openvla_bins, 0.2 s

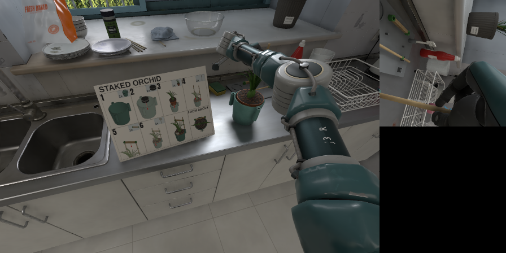R 306 -257 720, 80 51 32, 22 -74 64, 0, tips 13 35 125, 16 56 126, 6 44 66, -10 42 59, -21 41 53. Base. Head -15 46. Camera 579, 0 -69 -72

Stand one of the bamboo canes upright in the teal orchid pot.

128 128 128 128 128 128 6 128 126 128 128 129 128 128 128 128 128 128 128 128 128 128 128 128 128 128 128
